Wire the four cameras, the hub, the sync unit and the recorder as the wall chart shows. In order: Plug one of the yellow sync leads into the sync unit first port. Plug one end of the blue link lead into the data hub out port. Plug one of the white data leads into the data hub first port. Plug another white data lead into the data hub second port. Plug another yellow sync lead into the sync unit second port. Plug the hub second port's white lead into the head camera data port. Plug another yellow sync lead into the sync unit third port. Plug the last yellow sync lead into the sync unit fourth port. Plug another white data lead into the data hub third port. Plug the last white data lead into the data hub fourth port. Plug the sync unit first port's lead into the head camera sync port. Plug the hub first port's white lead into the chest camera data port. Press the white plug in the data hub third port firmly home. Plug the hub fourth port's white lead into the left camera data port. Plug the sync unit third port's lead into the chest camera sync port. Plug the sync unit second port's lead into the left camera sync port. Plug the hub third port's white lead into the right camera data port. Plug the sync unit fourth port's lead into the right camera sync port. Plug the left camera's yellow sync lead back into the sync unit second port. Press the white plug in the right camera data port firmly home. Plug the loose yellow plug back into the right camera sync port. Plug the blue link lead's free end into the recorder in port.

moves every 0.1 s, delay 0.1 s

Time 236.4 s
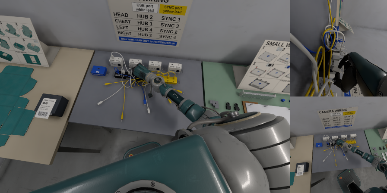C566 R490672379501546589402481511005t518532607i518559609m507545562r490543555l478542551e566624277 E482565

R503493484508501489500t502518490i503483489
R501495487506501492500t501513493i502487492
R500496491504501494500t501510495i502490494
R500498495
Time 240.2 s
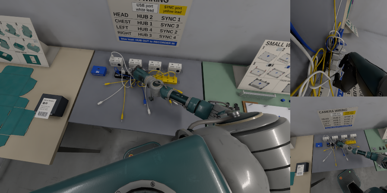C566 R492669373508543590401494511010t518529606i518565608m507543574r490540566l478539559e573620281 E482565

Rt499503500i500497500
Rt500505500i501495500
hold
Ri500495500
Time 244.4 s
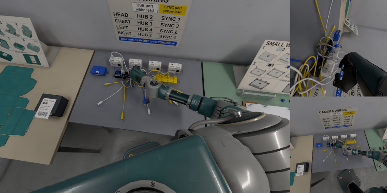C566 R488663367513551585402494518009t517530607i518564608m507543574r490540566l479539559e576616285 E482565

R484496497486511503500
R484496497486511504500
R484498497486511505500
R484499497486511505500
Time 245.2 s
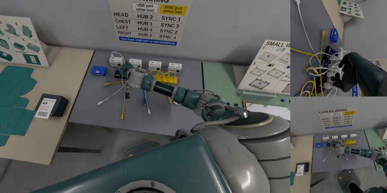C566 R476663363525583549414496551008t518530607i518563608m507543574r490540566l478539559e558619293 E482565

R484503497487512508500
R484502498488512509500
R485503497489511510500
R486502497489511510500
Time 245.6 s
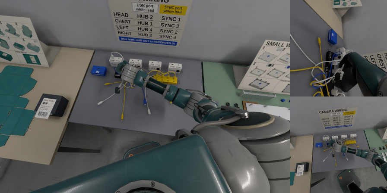C566 R470665362523592532423497564008t518530607i518563608m507543574r490540566l478539559e552621293 E482565

R486503497489511510500e485502500
R484503497490512510500e485502500
R485503497490512511500e485503497
R485503497490512512500
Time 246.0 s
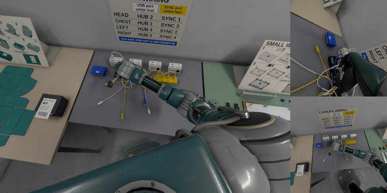C566 R463667360511599512437497578008t518530607i518563608m507543574r490540566l478539559e543623293 E482565

R485503497491511512500
R485504497492511512500
R485504497493512513500e492503496
R485503496493512514500e497500500
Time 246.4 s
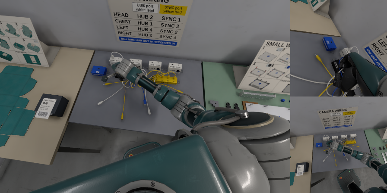C566 R457668359494600499451498587008t518530607i518563608m507543574r490540566l478539559e539625290 E482565

R485503496493512514500e500499502
R485503497494512514500e499500501
R485504497495511514500
R485505497495511513500
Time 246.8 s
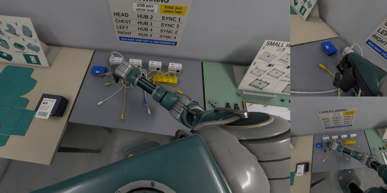C566 R450670358474596492467499594008t518530607i518563608m507543574r490540566l478539559e538625289 E482565

R487509496496510511500
R488511496498508510500
R492513497499505507500
R494512498499503504500
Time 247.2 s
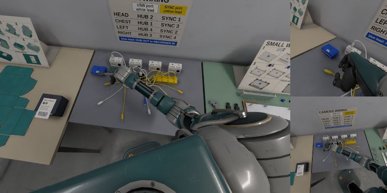C566 R444673357458590492480500598008t518530607i518563608m507543574r490540566l478539559e534627284 E482565

R497509499500502502500
R498507499
hold
hold
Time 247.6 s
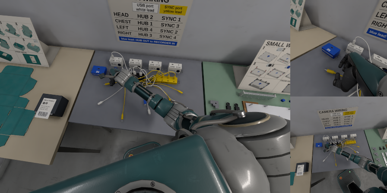C566 R443677357455589492482500598008t518530607i518563608m507543574r490540566l478539559e533628283 E482565

hold
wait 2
R496502499502499498500
R492505499505498496500
R488510499508497495500
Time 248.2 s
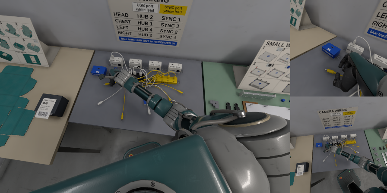C566 R442678357457590493481498598008t518530607i518563608m507543574r490540566l478539559e532628283 E482565

R486513499509497494500
R489514498506498495500
R493512498
R497511499
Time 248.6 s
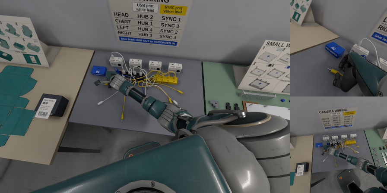C566 R438684357464593501477490597008t518530607i518563608m507543574r490540566l478539559e526628282 E482565

R499509499501500500500
R499506499
R500504498
R499502499
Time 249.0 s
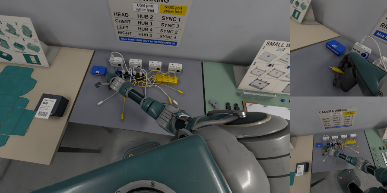C566 R437687357463593501477490597008t518530607i518563608m507543574r490540566l478539559e525627282 E482565

hold
R500501499
Rt500502500i501497500
Rt500504500i501495500
Ri501495500
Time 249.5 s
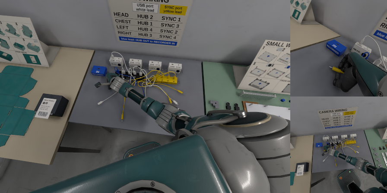C566 R437687357463593501477490597005t518532606i518561608m507543574r490540566l478539559e524627282 E482565

Ri500495500
Rt499502500i500495500
Rt500498500i500499499
Rt500501499i501498498m500500499r500500499l500500499
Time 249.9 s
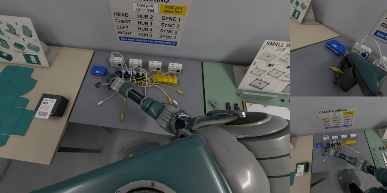C566 R437687357463593501477490597001t518534606i518557608m507543574r490540566l478539559e524627282 E482565

Rt500504498i501495497m500500497r500500497l501500497
Rt500506497i501494497
Rm500500497r500500497l501501497
Rt500506498i501494498m500500497r500500497l501501498
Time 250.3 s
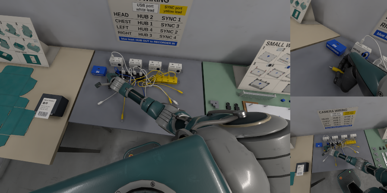C566 R437687357464593501477490597000t518535605i519556607m507543571r490540563l479539557e524627282 E482565

Rt500503499i501496499m500500497l500500498
Rm500500497r500500497l500500498
Rm500500497l500500498
R500499499t501506497i501494496m500500497r500501498l500501498
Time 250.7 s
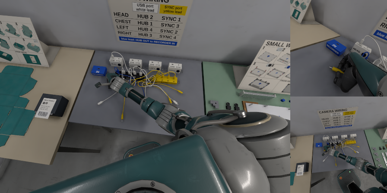C566 R437687357464593501477490597000t518535606i519556608m507543567r490540560l479540554e524627282 E482565

R500496499t501507497i501493496m500500497r500501498
R500492499t501508497i501492496m500501498l500501498
R501487500t500508497m500501498r500501498
R502483501500499499500l500501499
